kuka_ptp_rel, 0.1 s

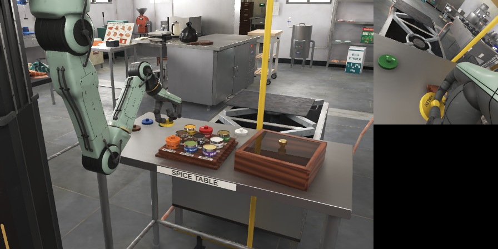R joints -60 6 133 -18 -106 20, 343 368 82, 0 0 -100, 87 50 0, 3, tips 22 39 129, 24 70 131, 8 52 85, -13 49 76. Torso joints 613. Base. Camera 331 -898 558, 7 93 -36, 100 -7 0

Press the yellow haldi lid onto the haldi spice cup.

PTP_REL {A1 2.83, A2 1.97, A3 -1.28, A4 1.65, A5 -0.18, A6 -1.98}
GRIP(1.7)
